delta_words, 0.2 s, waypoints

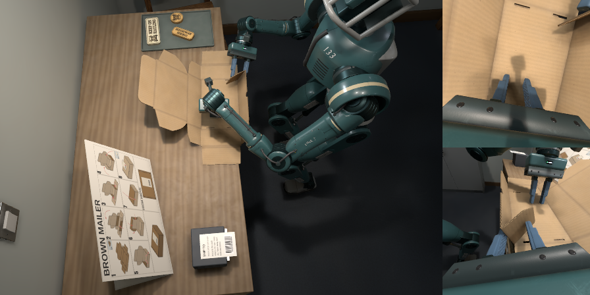R 66 1181 854, -16 43 -89, -94 -35 0, 39. L -32 1206 706, -1 93 35, 100 1 1, 30. Base. Camera 2083, 0 91 41, 100 0 0

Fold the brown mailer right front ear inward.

R left 4 up 1 away 14 tipaway 0 open 9 L right 2 down 14 away 1 tipaway 0 open 1 B500500500
